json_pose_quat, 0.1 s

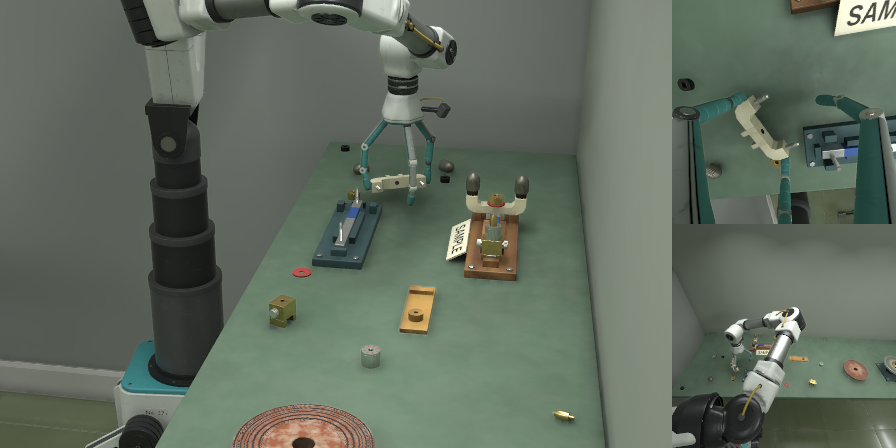R 481 -89 42, 2 1 -100, -70 -71 -2, 121, tips 0 -69 199, 53 30 200, -60 37 200. Base. Camera 481 -2004 795, -6 91 -40, 100 7 -1
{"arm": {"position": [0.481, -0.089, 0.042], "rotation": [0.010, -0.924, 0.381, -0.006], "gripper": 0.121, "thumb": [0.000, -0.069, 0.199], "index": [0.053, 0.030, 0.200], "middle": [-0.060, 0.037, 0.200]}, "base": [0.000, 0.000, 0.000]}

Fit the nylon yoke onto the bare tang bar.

{"arm": {"position": [0.479, -0.075, 0.069], "rotation": [0.079, -0.959, 0.268, -0.053], "gripper": 0.090, "thumb": [0.000, -0.056, 0.200], "index": [0.044, 0.025, 0.200], "middle": [-0.045, 0.023, 0.201]}}
